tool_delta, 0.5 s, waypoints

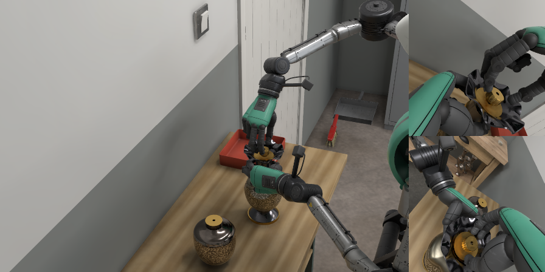R 123 848 1299, 1 100 0, -54 0 -84, 35, tips 15 22 124, 24 72 125, 6 72 125, -10 40 65, -22 39 59. L 121 906 1292, 8 31 95, 100 1 -8, 39, tips 16 -19 124, 24 -71 125, 7 -74 125, -10 -43 56, -22 -42 51. Base. Camera 1094, -3 53 85, 100 5 0

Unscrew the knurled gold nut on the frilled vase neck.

R502501501499501578499t500500499m500500500r500500500l500500501 L497500501500500499486t500470492i498513497m499515496r500501500l501501501 B500500500
